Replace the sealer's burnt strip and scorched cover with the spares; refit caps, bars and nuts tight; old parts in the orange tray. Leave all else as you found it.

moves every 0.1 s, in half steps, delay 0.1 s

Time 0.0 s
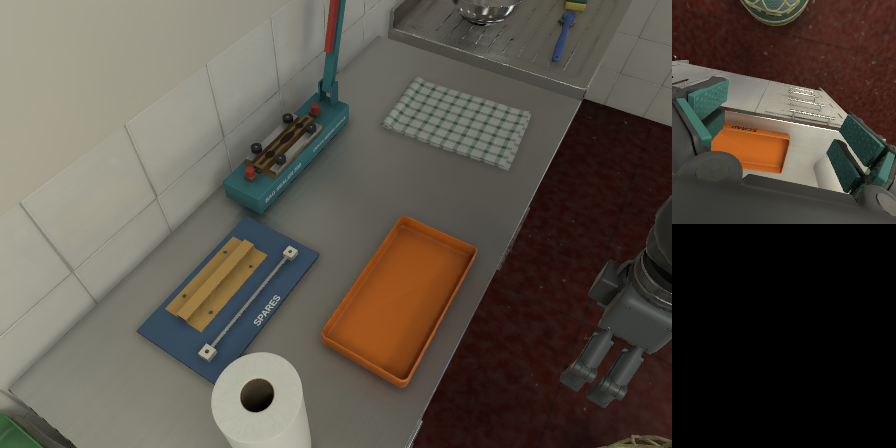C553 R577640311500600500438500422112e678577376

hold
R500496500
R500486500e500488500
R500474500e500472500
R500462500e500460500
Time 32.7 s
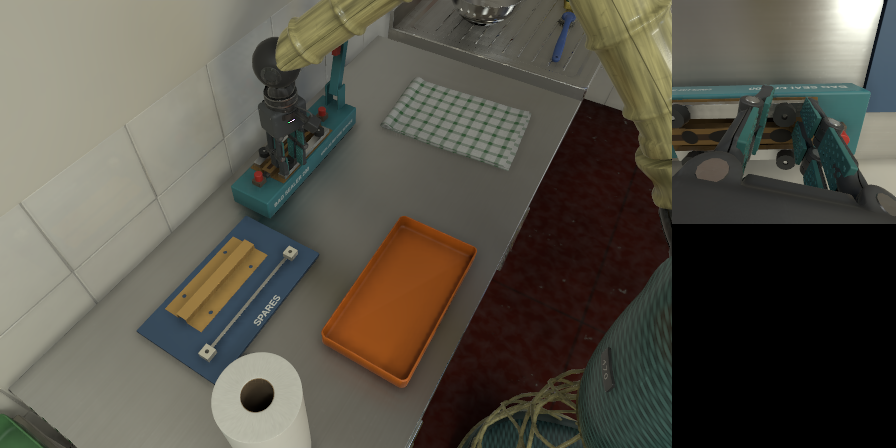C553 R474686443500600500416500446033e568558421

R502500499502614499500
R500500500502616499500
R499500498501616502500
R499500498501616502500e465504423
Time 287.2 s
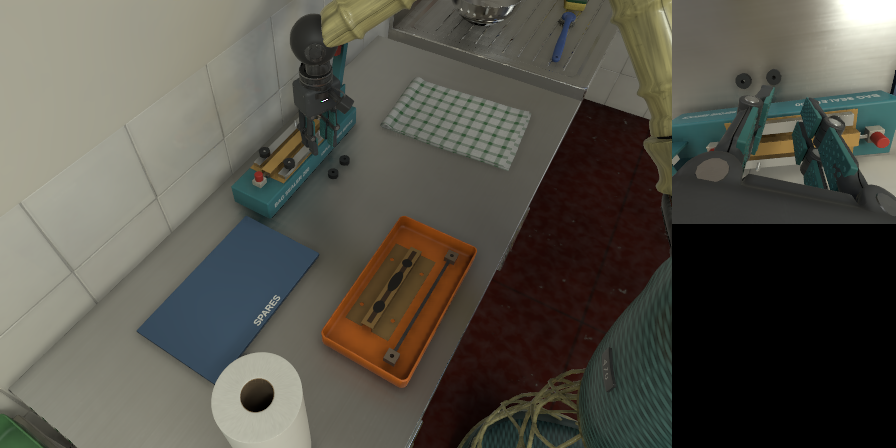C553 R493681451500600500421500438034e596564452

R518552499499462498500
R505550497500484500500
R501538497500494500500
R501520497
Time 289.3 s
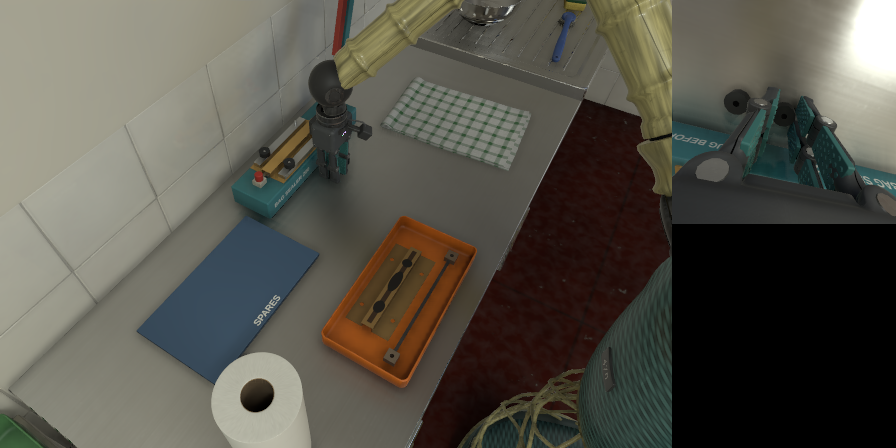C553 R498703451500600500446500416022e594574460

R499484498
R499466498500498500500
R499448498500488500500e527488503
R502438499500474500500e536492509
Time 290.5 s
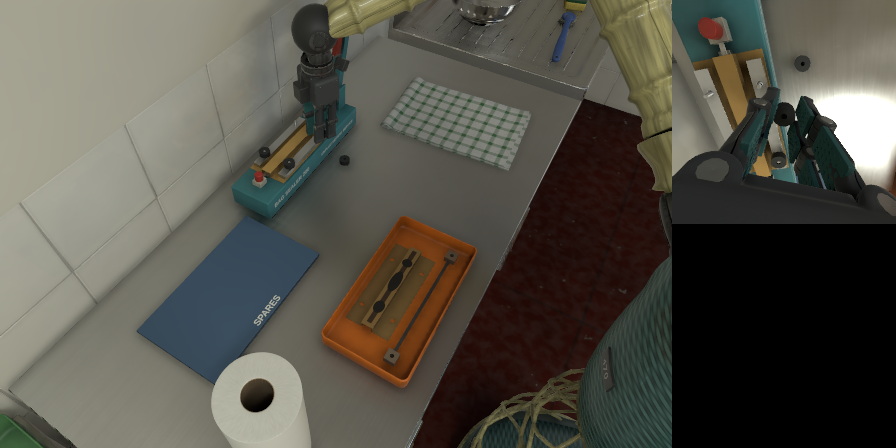C553 R491679460501600500558500418022e604584472

R458500548501408502500e475540512
R456502551501414502500e470538508
R455504554501424502500e465536504
R463508545501452502500
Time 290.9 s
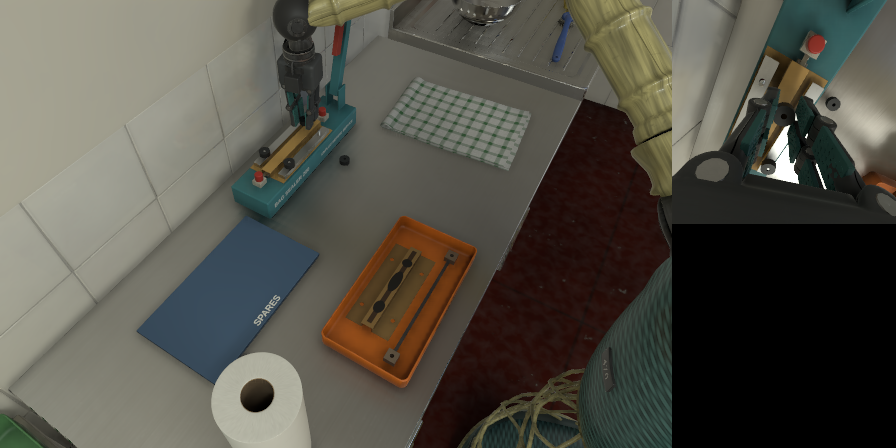C553 R481679471501600500595499470022e598593474

R474510531
R487506514501496502500
hold
hold
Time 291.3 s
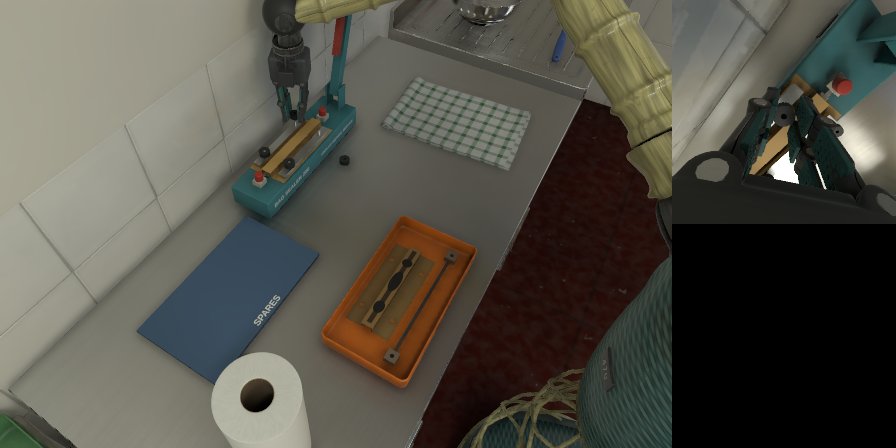C553 R476681477500600500599500485022e593597474

hold
hold
R498502497
R498504497
R498506497
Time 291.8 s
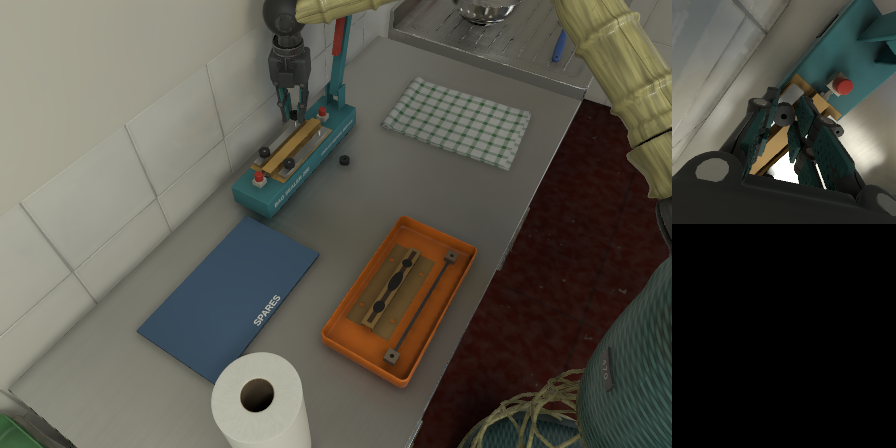C553 R476682477500600500599500485022e593597474

R499508498
R501506497
R502504496
hold
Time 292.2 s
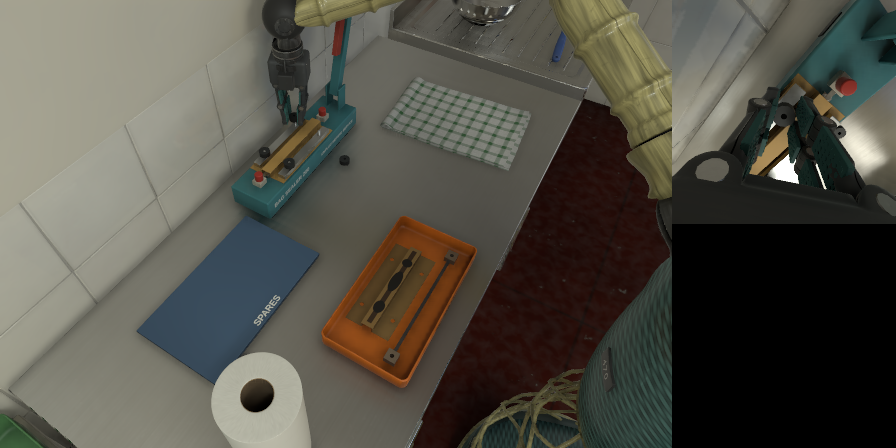C553 R476683477500600500599500485022e593597474

R502504499
R500504500
R498504501
R499502498
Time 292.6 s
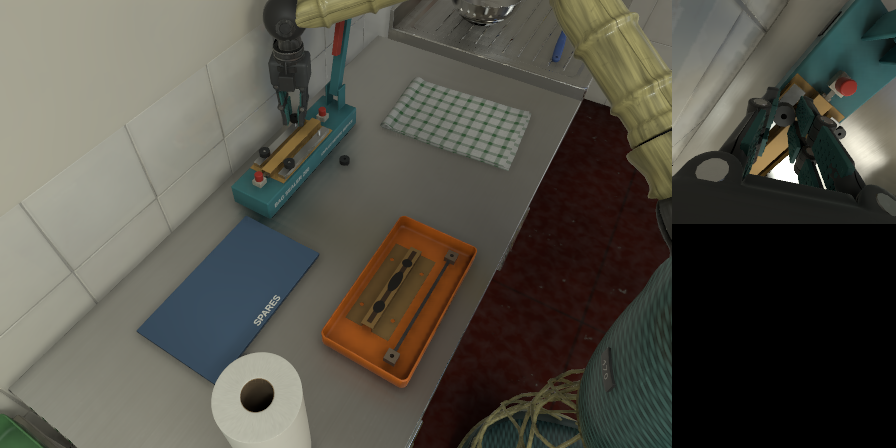C553 R476684477500600500599500485022e593598474

R501504497
R501508497
R501508497
R501508497
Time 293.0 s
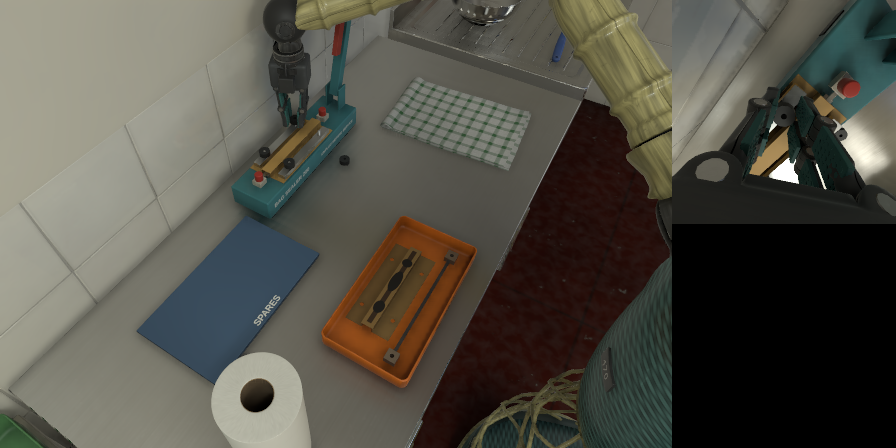C553 R476685477500600500599500485022e593598474

R501506497
hold
hold
R501504497500544500500e495494496
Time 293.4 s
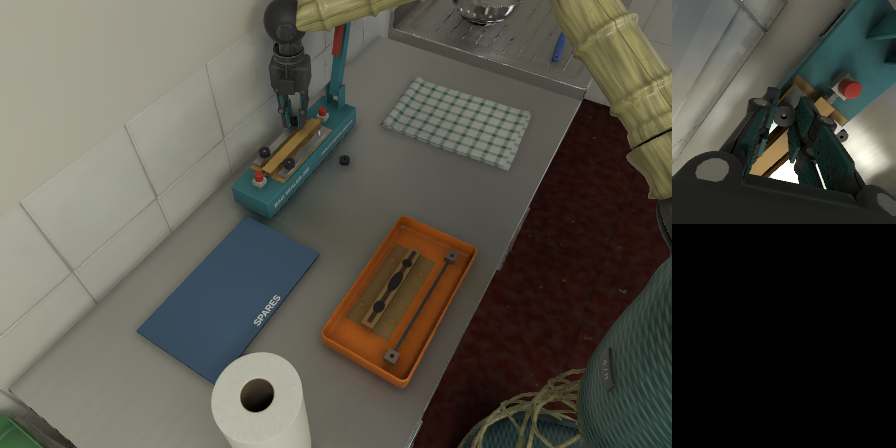C553 R476685477500600500599500485022e593598474

R501500497500588500500
R499500498502604499500e491476484
R499500498502608499500
R499500498500606500500
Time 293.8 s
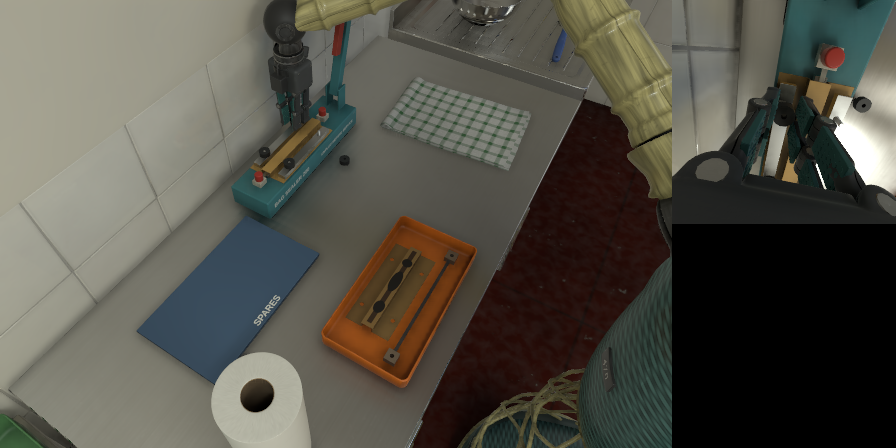C553 R476685477500600500565500424022e591593471

R499500498500606500500e487470478
R499500498502608499500
R499500498502610499500e484468472
R499500498502610499500
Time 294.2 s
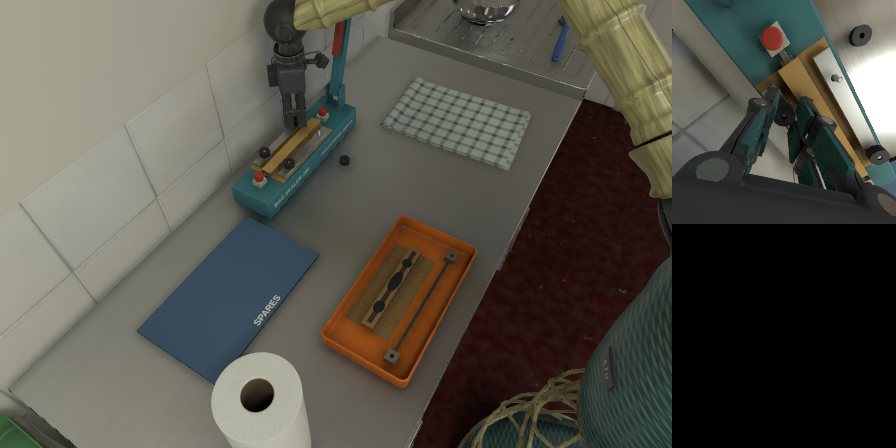C553 R476685477500600500500500400022e589588467

R499500498502612499500e481468467
R499500498502612499500
R499500498502610499500
R499500498502610499500e475464457
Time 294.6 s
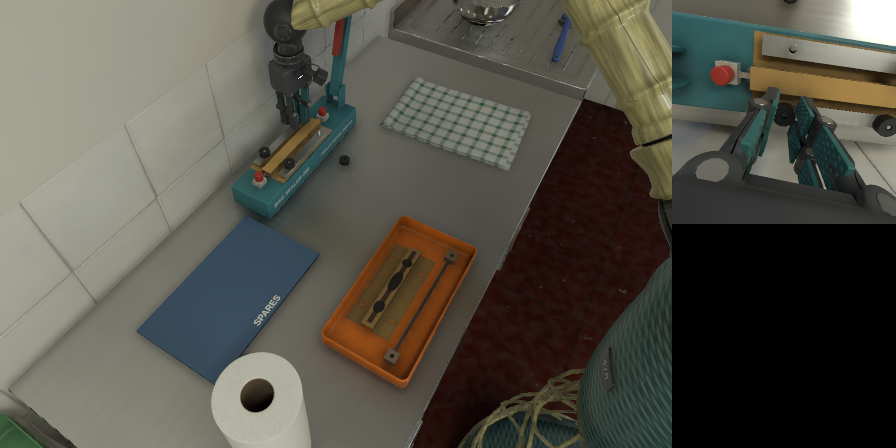C553 R476685477500600500426500433022e585581461

R499500498502612499500
R499500498502612499500e470468453
R499500498502610499500
R499500498502610499500e466470446
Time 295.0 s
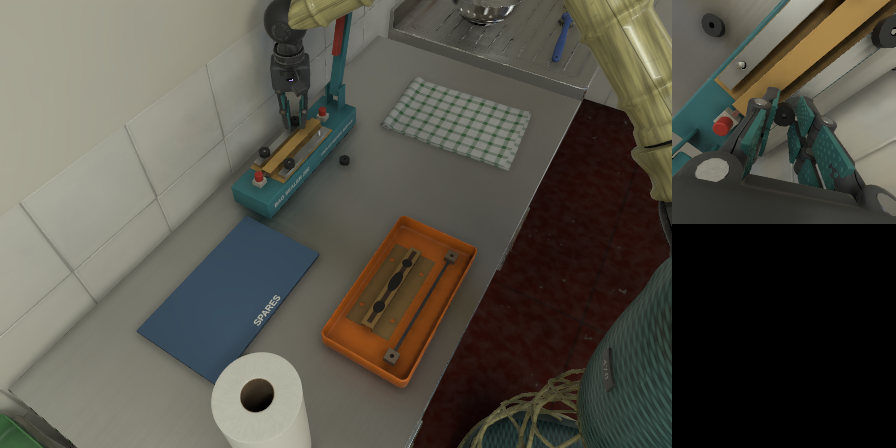C553 R476686477500600499400500510022e580574451

R499500498502612499500
R499500498502612499500e461476442
R499500498501608497500
R499500498501576497500
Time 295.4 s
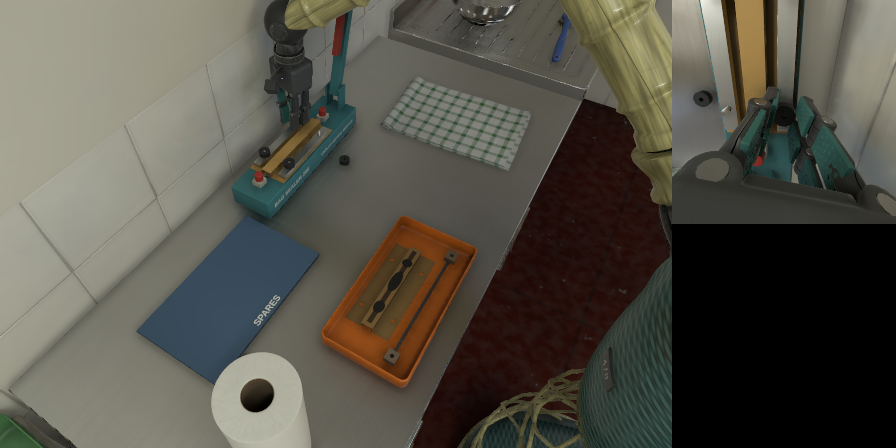C553 R476686477499600500441500581022e573568439

R499500498502532499500
hold
hold
R501500497500450500511e518510531
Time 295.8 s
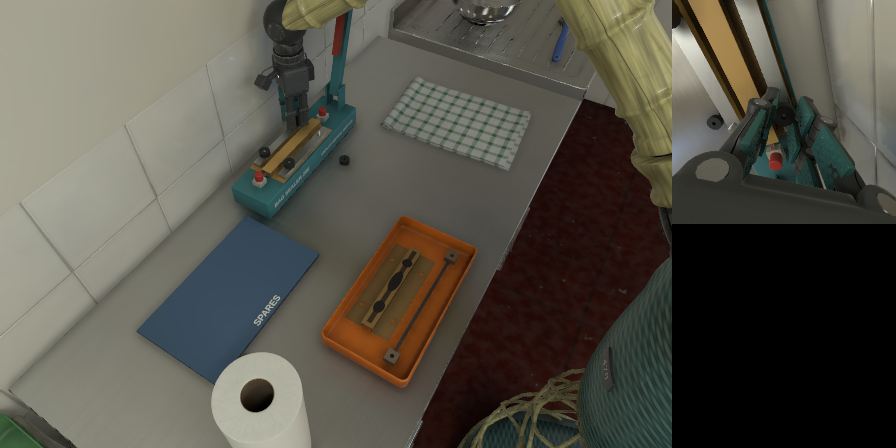C553 R476686477500600500462500593022e569566433

R501500497500400500500
R501500497498380501500e541526566
R500498500500378500500
R500498500500380500500e537534564
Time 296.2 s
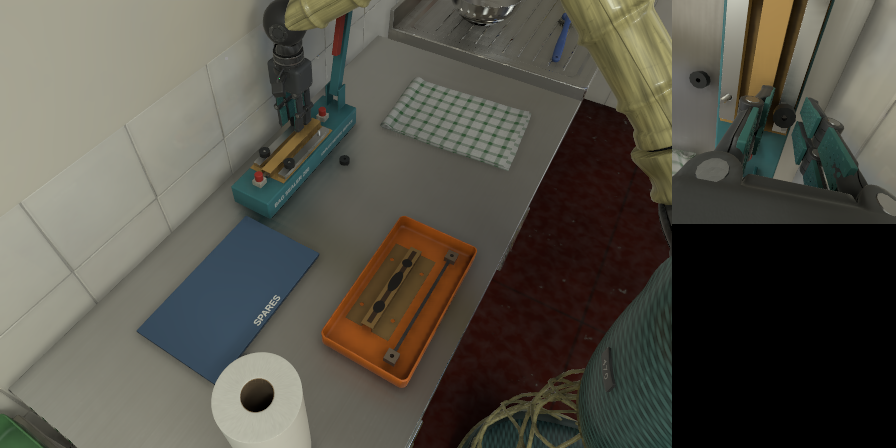C553 R476686476500600500407500536033e576570445

R499498498499382498500
R500500500498384501500
R500500500498386501500e530538552
R502500499497386499500
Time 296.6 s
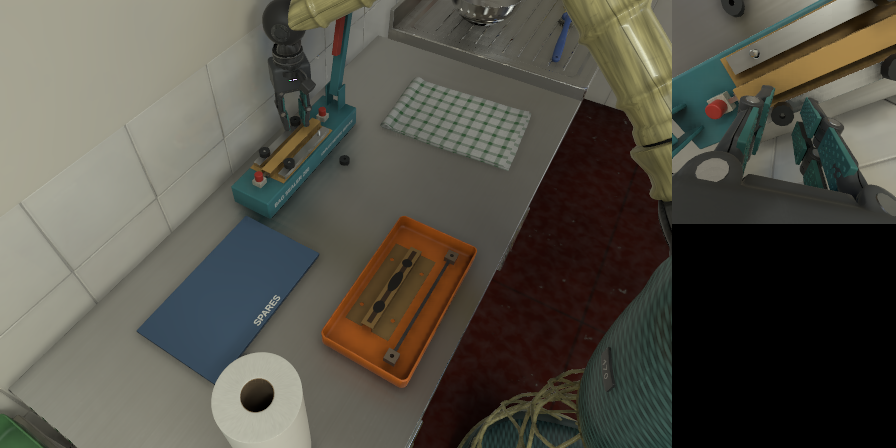C553 R476686476500600500408500461033e582576454

R500500500500386500500
R499500498500390500500e522536538
R501498497500392500500
R502500499498392501500
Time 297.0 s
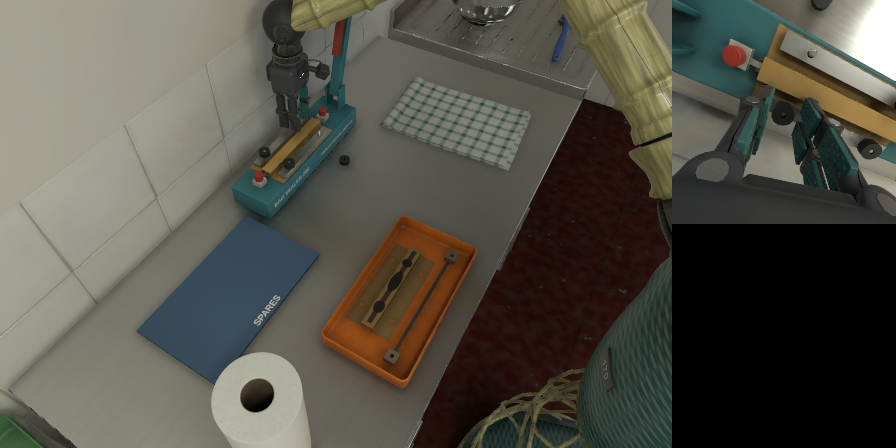C553 R476686476500600500468501405033e587584463

R501500497498392501500e516534528
R499500498500392500500
R500498500500392500500e511532523
R499498498500390500500
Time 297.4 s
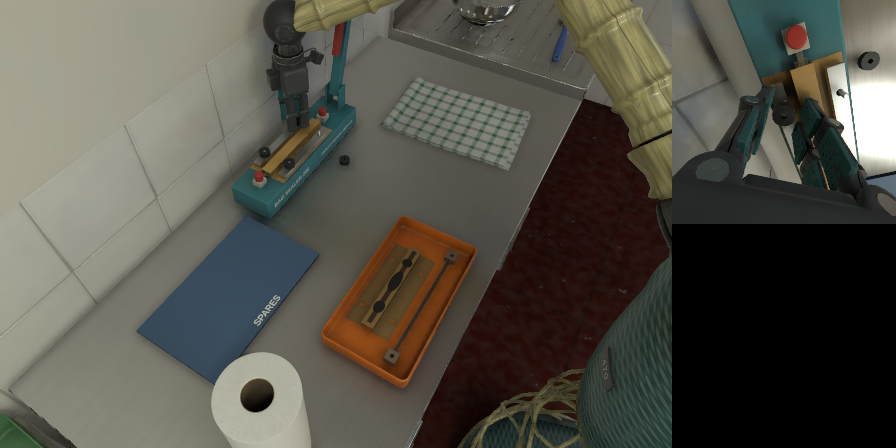C553 R476686477500600500547500412033e590591469

R501500497499392498500e509532520
R501500497499408498481
R500500500500482500500
R502498499501562502500
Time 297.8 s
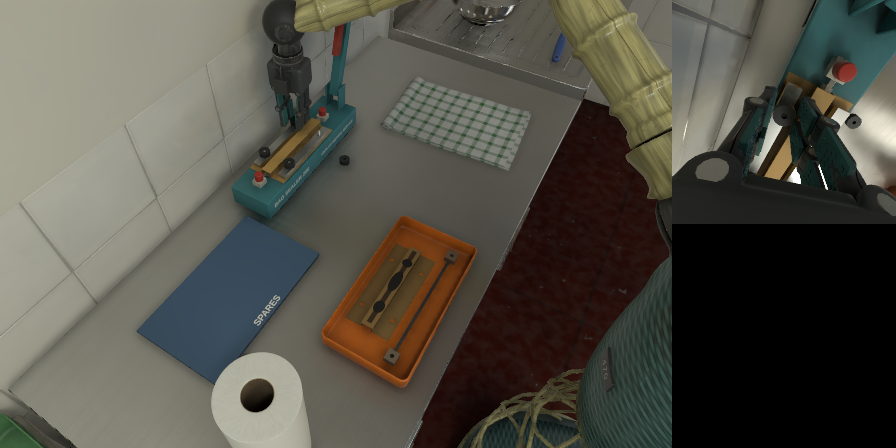C553 R476686477501600500592499462022e592597473

R499498498501602502500e494476485
R499498498500612500500
R499498498500610500500e490470478
R501498497502610499504
